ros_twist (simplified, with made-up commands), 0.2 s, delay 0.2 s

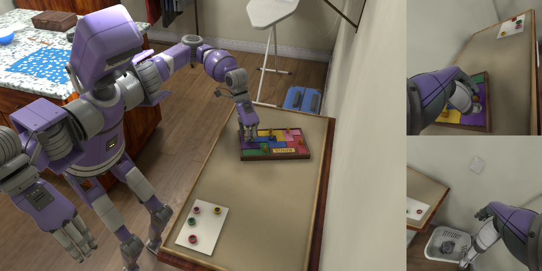R 378 -339 298, 0 0 -100, 100 0 0, 96, tips 15 -12 123, 21 106 124, 4 106 125, -13 107 122. L 393 352 51, 0 0 -100, -87 49 0, 27, tips 14 -25 125, 25 -66 126, 6 -67 125, -10 -42 57. Base. Camera 818 -436 854, -47 58 -67, 81 59 -5

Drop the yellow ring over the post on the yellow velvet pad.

right_twist: {linear: {x: 0.000, y: 0.000, z: 0.000}, angular: {x: 0.00, y: 0.00, z: 0.00}}
right_gripper: {position: 0.096}
right_thumb: {thumb_x: 0.000, thumb_y: 0.000, thumb_z: 0.000}
right_index: {index_x: 0.000, index_y: 0.000, index_z: 0.000}
right_middle: {middle_x: 0.000, middle_y: 0.000, middle_z: 0.000}
right_ring: {ring_x: 0.000, ring_y: 0.000, ring_z: 0.000}
left_twist: {linear: {x: 0.041, y: -0.150, z: 0.092}, angular: {x: 0.00, y: 0.00, z: 0.00}}
left_gripper: {position: 0.033}
left_thumb: {thumb_x: 0.000, thumb_y: 0.000, thumb_z: 0.000}
left_index: {index_x: -0.005, index_y: 0.004, index_z: -0.005}
left_middle: {middle_x: 0.000, middle_y: 0.000, middle_z: 0.000}
left_ring: {ring_x: 0.000, ring_y: 0.000, ring_z: 0.017}
cmd_vel: {linear: {x: 0.000, y: 0.000}, angular: {z: 0.00}}
